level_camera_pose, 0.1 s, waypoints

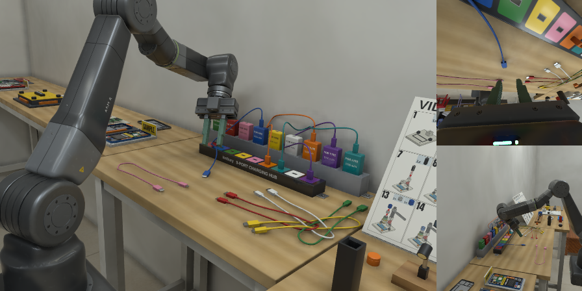R -5 293 986, -10 83 -55, 95 -9 -31, 30. Base. Camera 385, 1 29 96, 100 -4 0
R499573497490583445595491469030 B500500500

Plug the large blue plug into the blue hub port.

R497579494481572433596499472030
